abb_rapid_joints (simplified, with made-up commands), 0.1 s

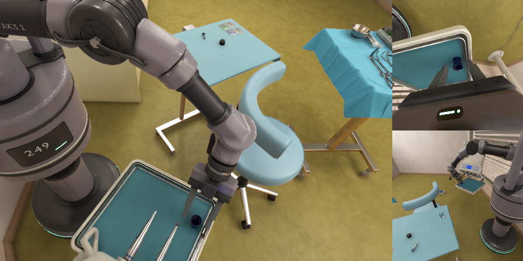R joints -32 73 61 -56 70 -73, 574 187 38, 17 -50 -85, 94 33 0, 56. Torso joints 124. Camera 653 9 665, -36 48 -80, 70 70 11
MoveAbsJ [-32.5,73.0,61.3,-55.8,70.1,-73.5], v10, fine, tool0;
g_MoveTo 56.3;
Set_torso [124.2];

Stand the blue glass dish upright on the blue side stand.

MoveAbsJ [-31.7,73.3,61.7,-56.1,68.9,-73.1], v100, fine, tool0;
